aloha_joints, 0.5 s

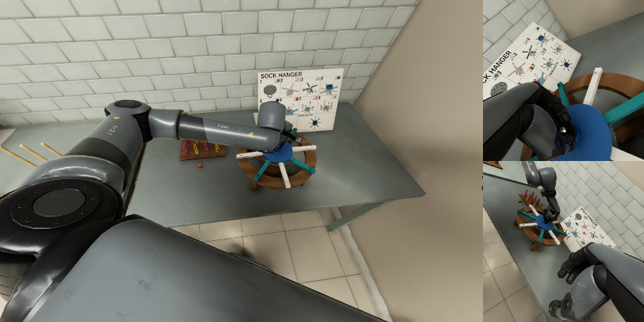R joints 57 130 -56 116 149 -61 -56, 419 -418 1153, 1 0 -100, 62 79 1, 38, tips 17 20 124, 26 74 124, 6 74 124, -13 40 67. L joints 60 50 -74 113 36 -67 72, 576 34 961, 0 0 -100, -97 23 0, 20, tips 16 -25 123, 25 -62 124, 6 -63 124, -14 -42 57. Torso joints 700. Base. Camera 117 26 1445, 55 20 -81, 35 -94 0
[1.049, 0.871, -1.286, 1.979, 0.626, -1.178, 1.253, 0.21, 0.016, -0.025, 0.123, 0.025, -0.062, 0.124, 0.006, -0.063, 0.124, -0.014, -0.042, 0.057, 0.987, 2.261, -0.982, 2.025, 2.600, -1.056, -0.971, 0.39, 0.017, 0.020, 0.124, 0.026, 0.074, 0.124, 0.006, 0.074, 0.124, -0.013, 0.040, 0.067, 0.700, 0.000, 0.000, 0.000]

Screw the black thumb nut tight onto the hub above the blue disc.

[1.224, 0.980, -1.375, 1.845, 1.450, -0.698, -0.022, 0.05, 0.020, -0.056, 0.112, 0.024, -0.048, 0.119, 0.006, -0.048, 0.118, -0.013, -0.043, 0.057, 0.984, 2.252, -0.980, 2.017, 2.595, -1.059, -0.969, 0.40, 0.017, 0.019, 0.124, 0.026, 0.074, 0.124, 0.006, 0.075, 0.124, -0.013, 0.040, 0.067, 0.700, 0.000, 0.000, 0.000]
